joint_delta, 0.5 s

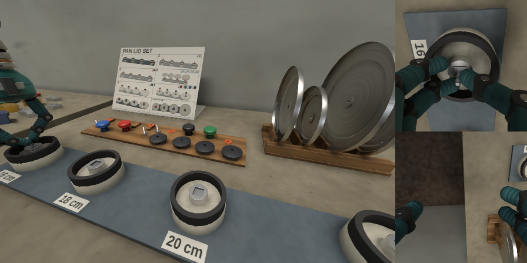R joints 99 115 -62 116 119 -105 -61, 308 -422 338, 0 1 -100, -1 100 1, 80, tips 0 -49 145, 12 48 147, -12 48 147. L joints 63 104 -74 107 -79 67 12, 339 489 62, -10 -2 -100, 99 -9 -9, 4, tips 0 7 141, 12 -21 147, -12 -9 144. Torso joints 467. Base. Head 18 29. Camera 194 28 234, 83 27 -48, 31 -95 0

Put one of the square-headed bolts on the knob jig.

R500500500500500500500501t500500500i500501500m500501500 L506509507505507512499502t500501500i500502500m500499500 B500500500 E499500
